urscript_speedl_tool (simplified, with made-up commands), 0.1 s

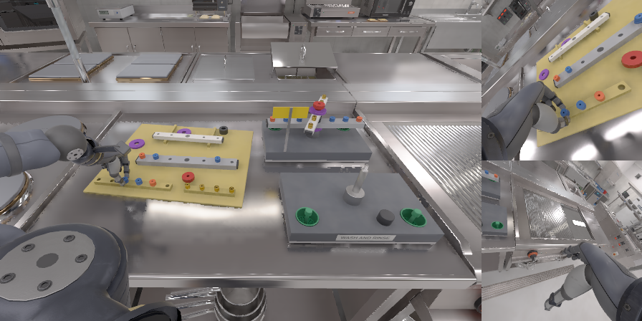R 516 152 3, 0 100 0, 66 0 75, 96, tips 15 -12 123, 21 106 124, 4 106 125, -13 107 122, -28 104 102. L -335 467 489, 0 100 0, -2 0 -100, 5, tips 15 -32 125, 15 -60 126, 6 -43 74, -10 -41 66, -21 -39 59. Base. Head 41 39. Camera 502, 0 64 77, 100 0 0

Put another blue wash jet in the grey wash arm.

right: speedl(in_tool([0.000, 0.000, 0.000, 0.00, 0.00, 0.00]), a=5)
right: rq_move(0)
right: set_thumb([0.000, 0.000, 0.000])
right: set_index([0.000, 0.000, 0.000])
right: set_middle([0.000, 0.000, 0.000])
right: set_ring([0.000, 0.000, 0.000])
right: set_little([0.000, 0.000, 0.000])
left: speedl(in_tool([0.000, 0.000, 0.000, 0.00, 0.00, 0.00]), a=5)
left: rq_move(255)
left: set_thumb([0.003, -0.044, -0.019])
left: set_index([0.009, 0.044, -0.021])
left: set_middle([0.000, 0.000, -0.021])
left: set_ring([0.001, 0.000, -0.021])
left: set_little([0.006, 0.000, -0.016])
set_base([0.000, 0.000, 0.00])
set_head([0.00, 0.00])
